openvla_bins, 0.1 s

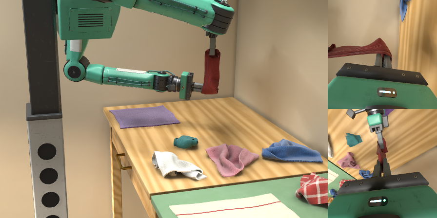R 202 -237 2002, -1 96 28, 22 -27 94, 6. L 190 -85 2048, 97 16 -18, -7 91 40, 4. Base. Camera 846, 0 -95 -30

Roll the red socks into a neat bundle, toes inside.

128 130 128 128 128 128 12 128 128 128 142 131 126 6 128 128 128
